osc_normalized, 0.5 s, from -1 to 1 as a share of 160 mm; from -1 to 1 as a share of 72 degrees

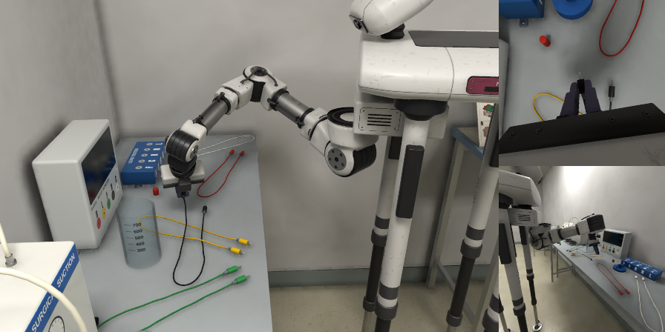R 700 64 66, 25 -43 -87, -87 -49 -1, 11. Base. Camera 254 1060 688, 21 -87 -45, -97 -23 -2

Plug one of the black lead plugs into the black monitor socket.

[0.481, -0.018, 0.083, 0.011, 0.005, 0.479, 1.00, 0.000, 0.000, 0.000]
